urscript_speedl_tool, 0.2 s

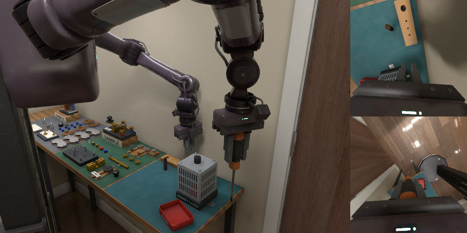R 143 314 549, 0 100 0, -94 0 -34, 29. L 54 517 957, 6 100 4, 88 -7 47, 14. Base. Camera 647, 0 36 93, 100 1 0

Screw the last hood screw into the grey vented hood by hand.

speedl(in_tool([0.000, 0.000, 0.000, 0.00, 0.00, 0.00]), a=5) # right
rq_move(254) # right
speedl(in_tool([0.048, 0.006, 0.063, -0.01, -0.02, -1.91]), a=5) # left
rq_move(223) # left
set_base([0.000, 0.000, 0.00])
